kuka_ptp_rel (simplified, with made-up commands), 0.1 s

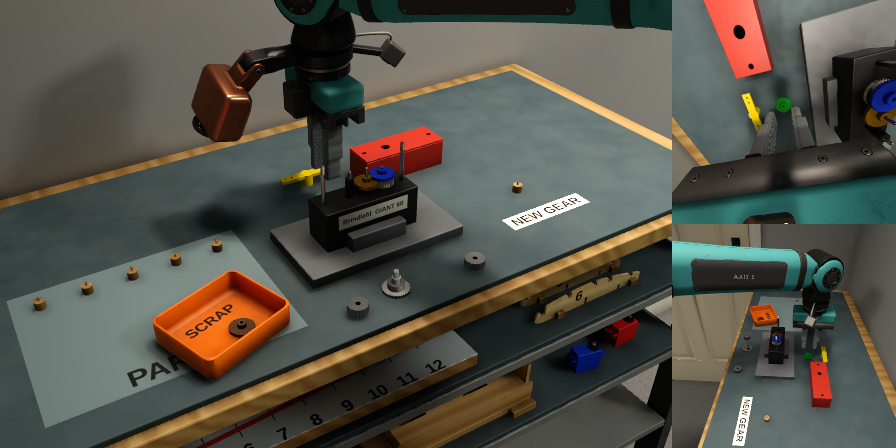R joints -31 19 80 0 81 -61, 733 411 63, 0 0 -100, -100 -4 0, 22. Camera 6 755 520, 74 -36 -56, -45 -89 -2

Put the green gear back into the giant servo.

PTP_REL {A1 0.00, A2 0.05, A3 0.38, A4 0.00, A5 -0.43, A6 0.00}
